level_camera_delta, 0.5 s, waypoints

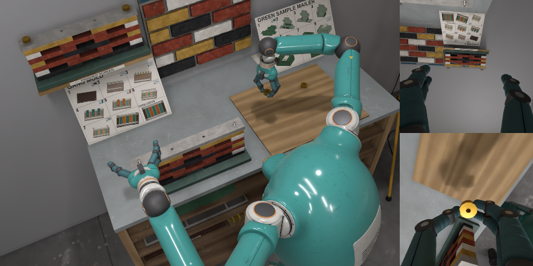R 160 1208 1242, 0 100 0, 79 0 -61, 20, tips 0 -18 144, 12 21 146, -12 19 146. L -297 961 747, -40 24 88, -91 0 -41, 126, tips 0 75 145, 12 -74 147, -12 -74 147. Base. Camera 1421, -8 76 65, 99 10 0

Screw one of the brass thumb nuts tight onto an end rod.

R373475384500436500485t500531483i500472487m500475489 L500500500 B500500500
